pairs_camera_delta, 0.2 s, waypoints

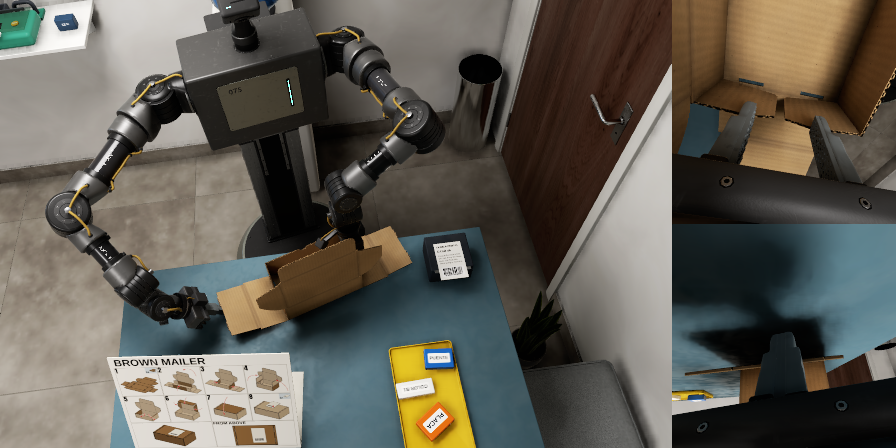R -325 241 1602, 63 18 75, -46 -70 55, 0. L 38 77 1612, 7 53 84, -40 -76 51, 52. Base. Camera 1489, -7 -53 -84

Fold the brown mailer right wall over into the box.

R: position x=+8 y=-20 z=-20 rotation rx=-7.7 ry=-4.8 rz=-4.9 | L: position x=+1 y=+4 z=+10 rotation rx=+0.1 ry=-0.2 rz=+0.1 grip=+2
